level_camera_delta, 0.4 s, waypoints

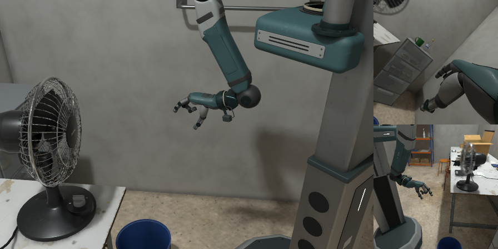R 1 567 1058, -50 84 19, -77 -54 35, 51, tips 15 1 125, 16 91 126, 6 43 74. Camera 692, 0 49 87, 100 -1 0

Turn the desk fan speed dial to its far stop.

R427510437503477503489t500511500i500489500m500500500
